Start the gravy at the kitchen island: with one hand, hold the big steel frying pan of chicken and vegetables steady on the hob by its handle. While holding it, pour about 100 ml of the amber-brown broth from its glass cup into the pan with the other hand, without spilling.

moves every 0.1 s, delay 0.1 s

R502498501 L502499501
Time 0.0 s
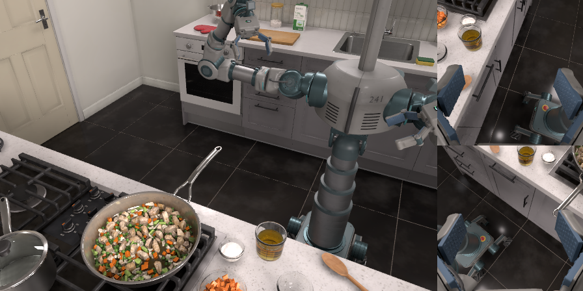C535 R525599517518564425402502478096e490634587 L608619436415551515517499599096e694659413

B501496499
B503487495
R499500501 B505474490
L494498503 B507461486
B509450483
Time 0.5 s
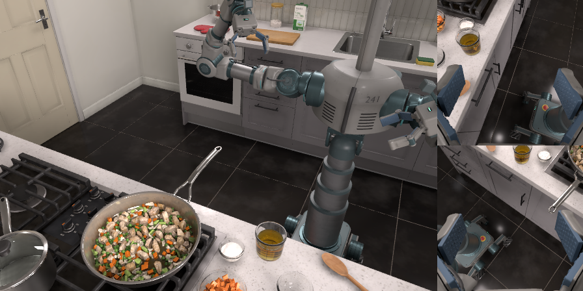C535 R521598520516564425402502481096e486634591 L602620438415550517519498598096e687658413

B510443481
B511440479
B511441478
B510444479
B509450482
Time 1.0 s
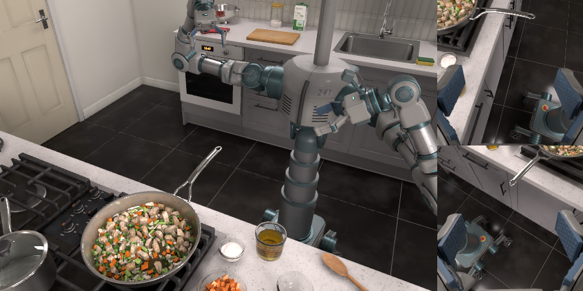C535 R485599542511563423401503488096e461635611 L560619453418552523527499596096e647658419

B508458485
B507468488
B504479492
B501491496
hold
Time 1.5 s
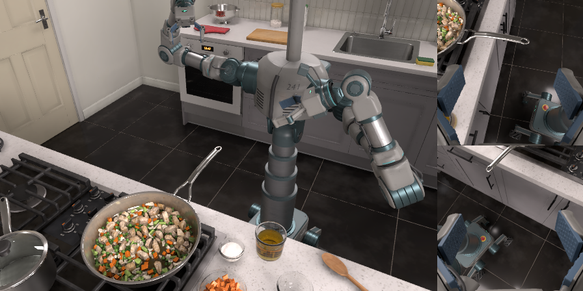C535 R468600554508564423400503493096e446632628 L538619462419552527531499595096e624659426

hold
hold
hold
hold
hold
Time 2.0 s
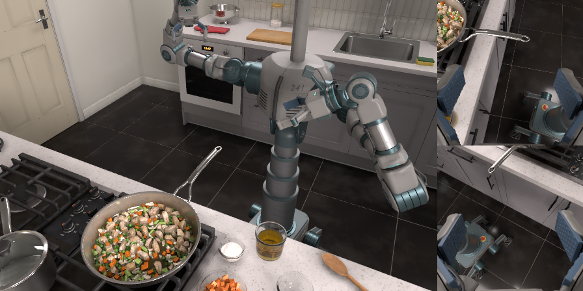C535 R471599552507564423400502493096e446633628 L541619460418551527531498595096e623659426

R499499503 L499498503
hold
hold
B500500500
hold
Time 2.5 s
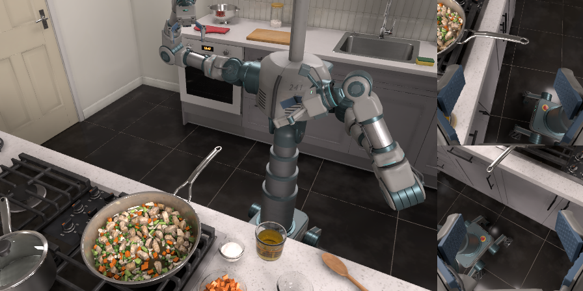C535 R469599554507564423400503493096e445634628 L540619462419551527531499595096e622659426

hold
Re497502496 Le501500500
hold
Re496501495 Le500501500
hold
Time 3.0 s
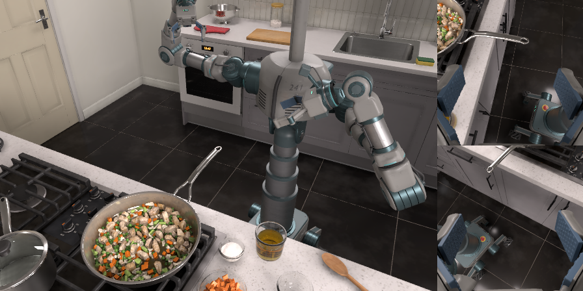C535 R469599553507564423400503493096e445634627 L540619462419551527531499595096e622658426

Re495502493 Le500501500
Re494503490
Re493502488 Le500500500
Re492504484
R503502496 L502501498500499500500
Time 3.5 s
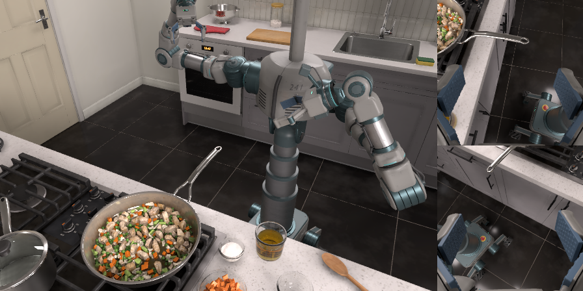C535 R469599554507564423400503493096e442635622 L540619462419551527531499595096e622658426

R505506489 L503505495500498500500
R508512478501501500500e497501497 L505511490500496500500
R512517467502502500500e501497501 L506516484500495500500
R514519463502503500500e497494493 L508519480500494501500e519519511
R514518464502504499500e487495473 L509520478499493501500e519519511
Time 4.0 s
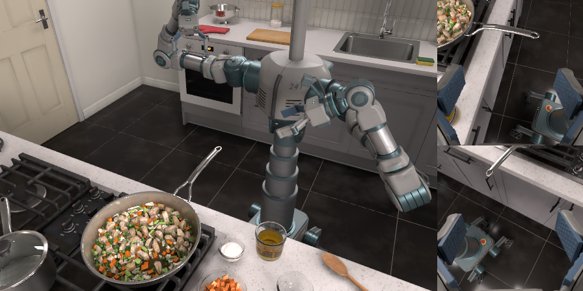C535 R472606542506565425400503495096e440635620 L541625456417551522525499597096e628662428

R514517463502505499500 L509521476499492500500
R515518458503506499500 L510522473500491500500
R518521455505507499500 L511524471500491500500
R519521454506508499500 L512525470500491500500
R517522454506509499500 L512526470500490500500
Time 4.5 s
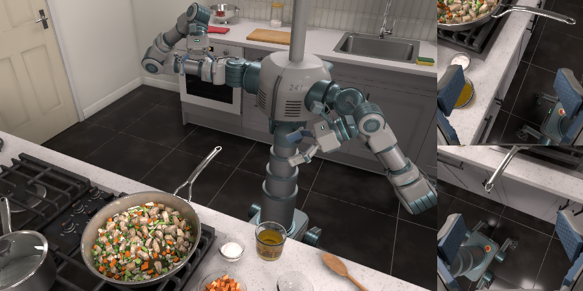C535 R480618519499571430400505507096e432631595 L545638441414551508509499600096e640673436

R516523455506510499500e501489442 L511526471500490500500e514520520
R515525456507511499500e505490443 L509527472499490500500e510521519
R513527458508513499500 L507529474499490500500e508520519
R512529459509514498500e511492451 L505530476499490500500
R509531461509515498500e513483464 L502531478500489500500
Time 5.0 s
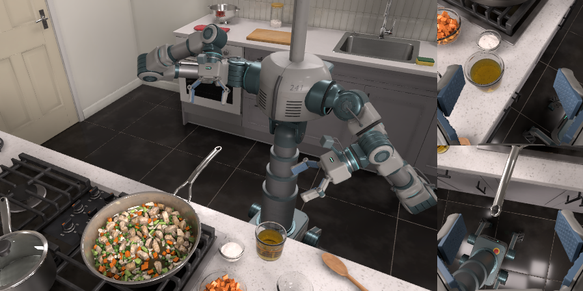C535 R488633494487581443404504528096e432625562 L550655424414550492491499600096e649684447

R506533465509515498500e513483471 L500532482500489500500
R502532471509514498500e512489474 L497529489499490500500
R499529478508512498500e510492480 L495523494499492500500
R497520486505509499500e507497486 L495515498500495500500
R498512494503506499500e504501491 L496508500500497500500
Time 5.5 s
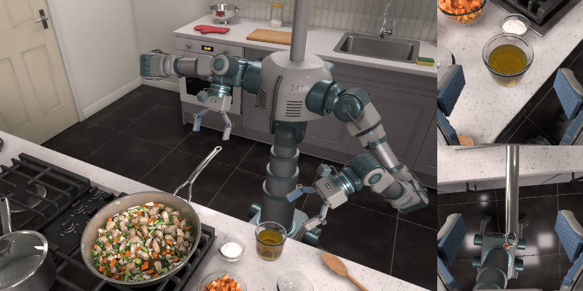C535 R490651477477590462414500552096e439617545 L549671416416549477474500597096e650693457

R499505499e501503496
L499499502
hold
L500498502
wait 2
R500498502 L500497502
R500497503 L500496502
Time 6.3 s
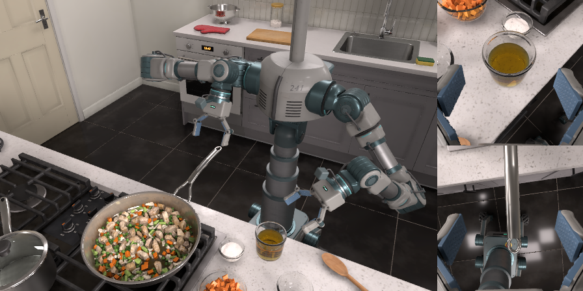C535 R489653476477591465416500555096e440618543 L548672416416549476472499596096e649695458

L500497502
hold
hold
hold
R499501500 L498502501
R497505499 L495507500
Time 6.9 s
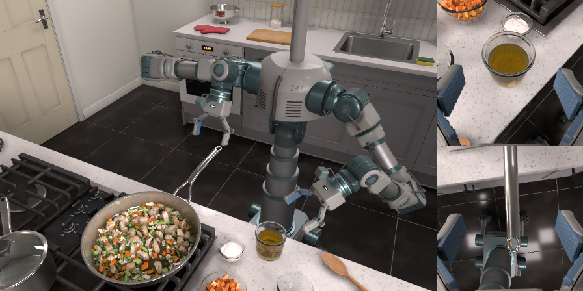C535 R489653476477591465416500555096e440618543 L548672416416549476472499596096e649695458

R496510498 L490513499
R494514496 L486519497
R493519494 L482524496
R493521492 L479526495499500499500
R494520493 L478524495
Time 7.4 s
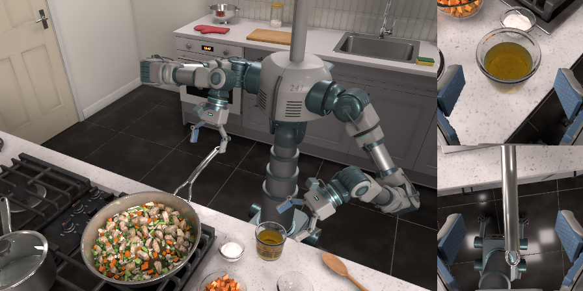C535 R487660474477591465416500555096e439622543 L542681414417550476472499596096e645699460

R494517494 L479521496
R496514496 L482516497
R497510497 L485511498
R498507498 L489506498
R499505499 L492503499
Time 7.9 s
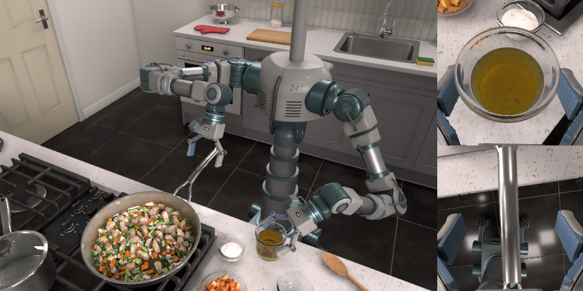C535 R484669470476591465416499555096e438628542 L531693411417550476472500596096e637703460

L496501500
hold
R500499502
hold
R499499501500500499460 L500499502500500500460
R499498501500500499460 L500499501500501500460
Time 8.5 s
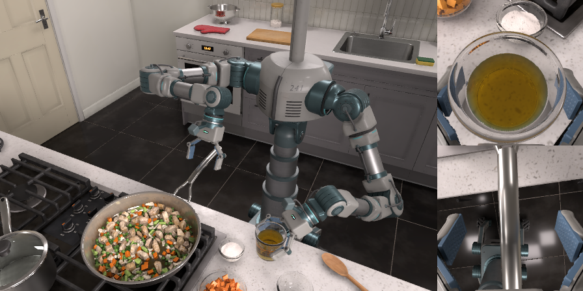C535 R484671469476591465416499555096e438629542 L529694410417550476472500596096e635704460

R500498502500500500460 L500498501500501500460
R500499502500500500460 L500498502500500500460
R500499501499500500460 L500498502500500500490
R500499501499500500460 L500498502500500500490
R500498502500500500470 L500498501500500500490
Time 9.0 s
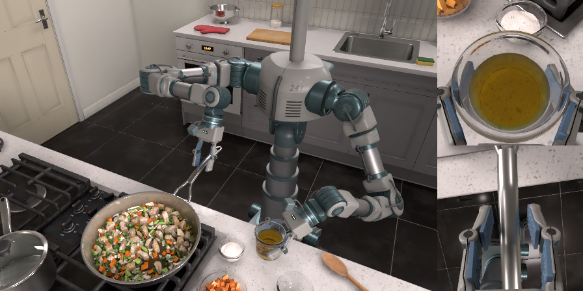C535 R483671469477591465416500555030e438629543 L529694410417550476473500596079e635704460

hold
hold
hold
hold
L500493501
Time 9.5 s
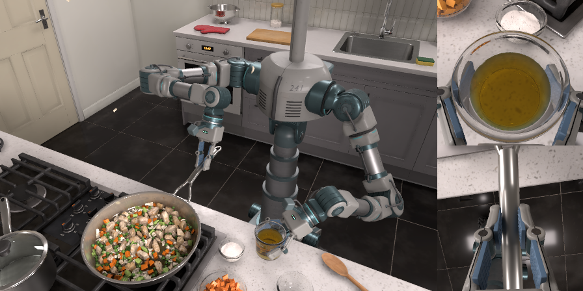C535 R483671469477591465416500554016e438629543 L529694410417550476473500596079e635704460

L500487501
L499477501
L498468501
L494459499500499500500
L488453497500497500500e472487475
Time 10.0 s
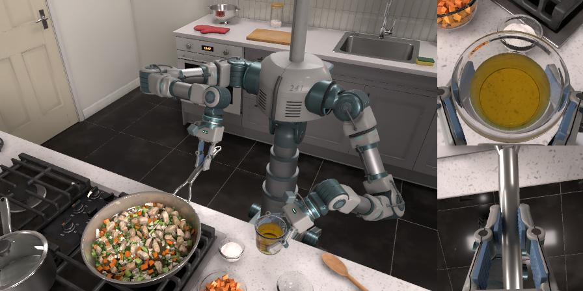C535 R483671469477591465416500554016e438629543 L529686410417550476473500596079e633701455

L480453495500495500500
L473458492499493500500
L465465489499492500500
L460472487499491498500
L457480487497492496500
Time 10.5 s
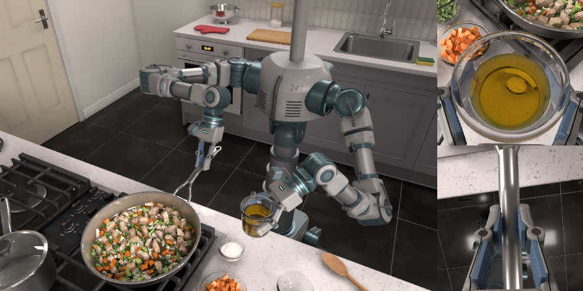C535 R483671469477591465416500554016e438629543 L516663405420551468463500593079e613692442

L454487488496494493500
L453493488496496491500
L453498488496497490500
L454503489495499489500
L456507490495500488500
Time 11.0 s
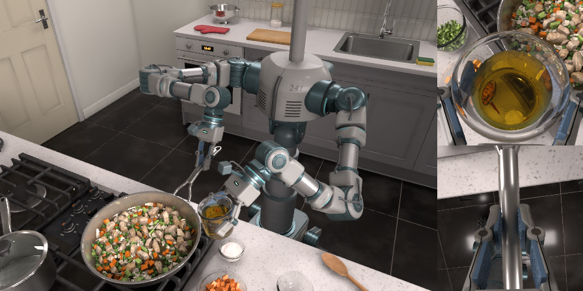C535 R483671469477591465416500554016e438629543 L490658397432559457454511588079e586678435

L463509492495500489500e467471500
L471509494496500490500e477471498
L481506496497500493500e484478499
L489504498498501496500e490487500
L496502500e496494500
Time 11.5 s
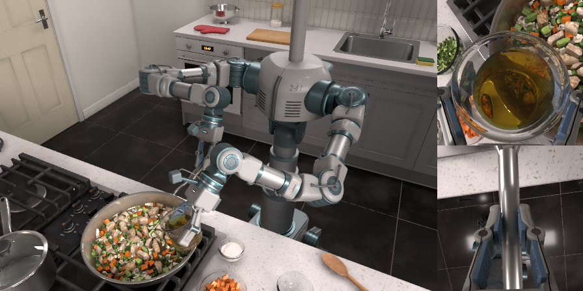C535 R483671469477591465416500554016e438629543 L471663392445568452457527586079e571664435

hold
L502498501500500500500
hold
hold
hold
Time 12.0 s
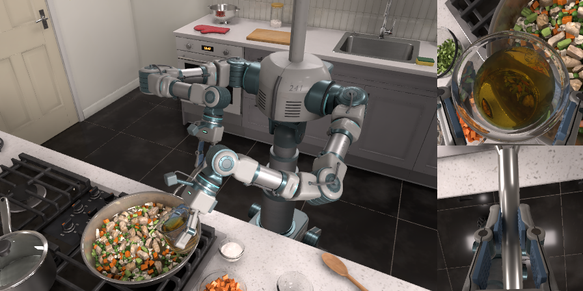C535 R483671469477591465416500554016e438629543 L470664392445568452458528586079e570662435

hold
hold
hold
hold
hold
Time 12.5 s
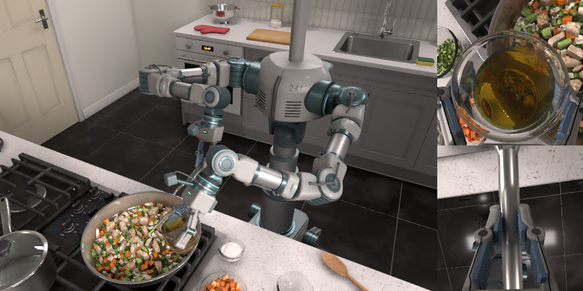C535 R483671469477591464416500554016e438629543 L470664392445568452458528586079e570662435

hold
hold
hold
hold
hold
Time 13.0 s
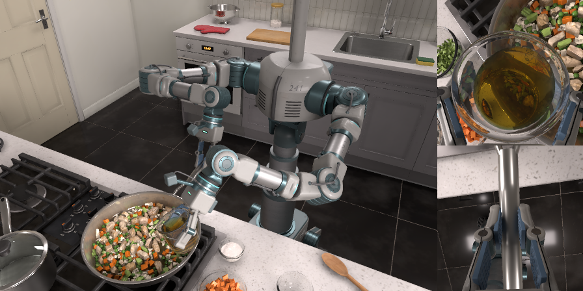C535 R483671469477591464416500554016e438629543 L470664392445568452458528586079e570662435

hold
hold
hold
hold
hold
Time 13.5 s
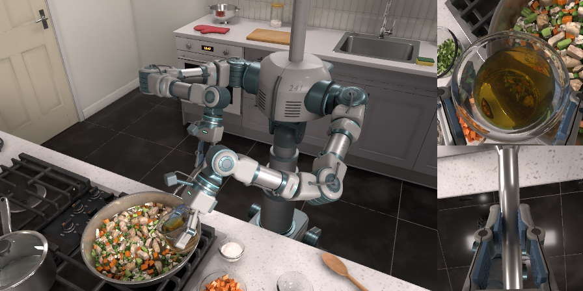C535 R483671469477591464416500554016e438629543 L470664392445568452458528586079e570662435

hold
hold
hold
hold
hold
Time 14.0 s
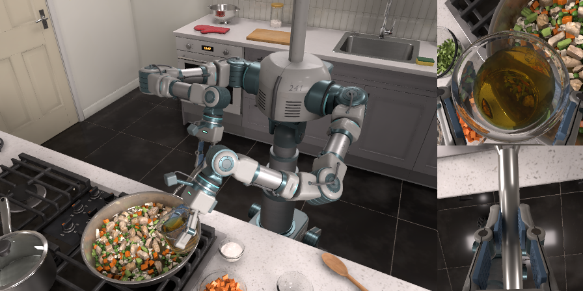C535 R483671469477591464416500554016e438629543 L470664392445568452458528586079e570662435

hold
hold
hold
hold
hold
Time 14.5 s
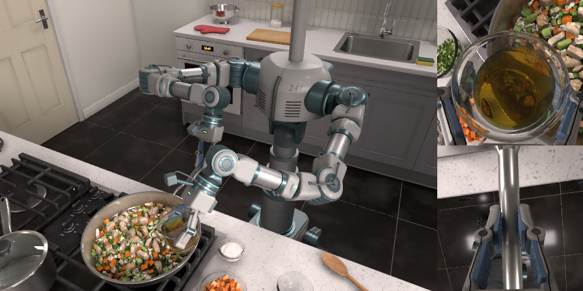C535 R483671469477591464416500554016e438629543 L470664392445568452458528586079e570662435

hold
hold
hold
hold
hold
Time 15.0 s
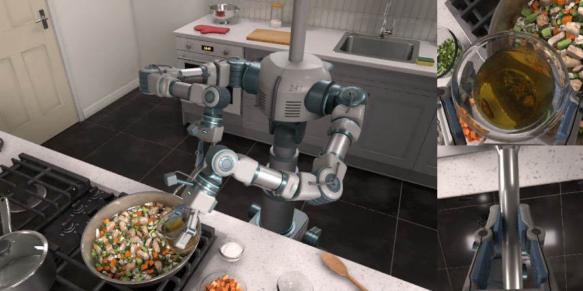C535 R483671469477591464416500554016e438629543 L470664392445568452458528586079e570662435

hold
hold
hold
L502497501500500498500
L502497501499500495500e496489499
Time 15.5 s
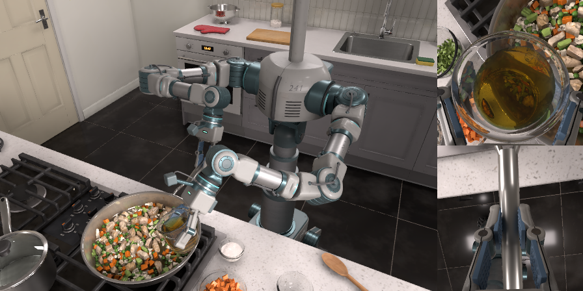C535 R483671469477591464416500554016e438629543 L470664392445568452458528586079e570662435

L502497501497500493500e496483497
L503497501497500491500
L503496501497500490500
L502496501497500491500
L502497501498500493500
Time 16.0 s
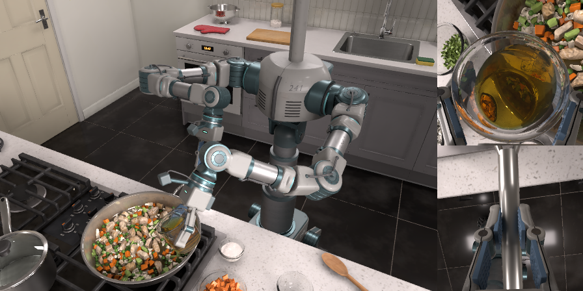C535 R483671469477591464416500554016e438629543 L471664392455573449463537585079e567655434

L502497501498500495500
L502498502498500496500
L502497502499500497500e496491500
L502497501499500497500e497488499
L502497501499500496500e496490501
